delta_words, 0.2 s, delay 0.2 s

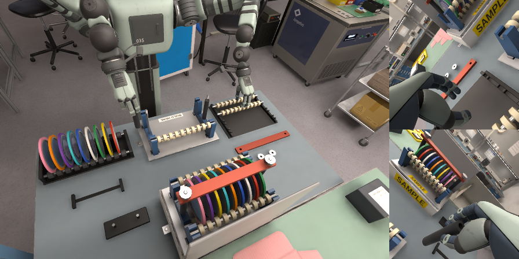R -146 458 440, 9 100 0, 40 -4 -91, 12, tips 13 27 104, 20 51 105, 5 52 105, -9 36 46. L 258 614 671, 0 100 -1, -41 0 91, 31, tips 13 -17 104, 20 -61 105, 5 -61 105, -8 -34 55. Base. Camera 734, 7 77 63, 100 -9 0

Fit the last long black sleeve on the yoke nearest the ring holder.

R right 2 down 3 near 5 tipaway 0 close 12t502509497i498496499m500495499r500500500 L right 1 down 2 near 4 tipaway 0 open 1t500500500i500500500m500499500r500500500 B458516500
